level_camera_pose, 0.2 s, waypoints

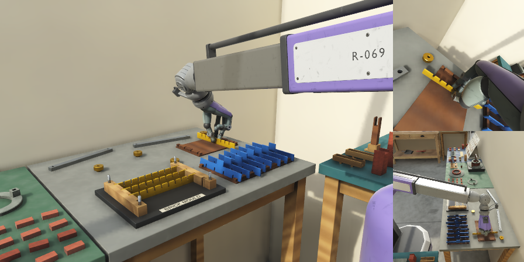R 56 315 1041, 0 100 0, 78 0 62, 3, tips 15 39 122, 24 57 122, 6 57 123, -9 31 79, -18 32 70. Base. Camera 337, 0 27 96, 100 1 0
R514579510500600500578500562003t500500500i500500500m500500500r500500500l500500500 B500500500

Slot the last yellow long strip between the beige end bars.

R514579510500600499578500563001i500497499l500500501
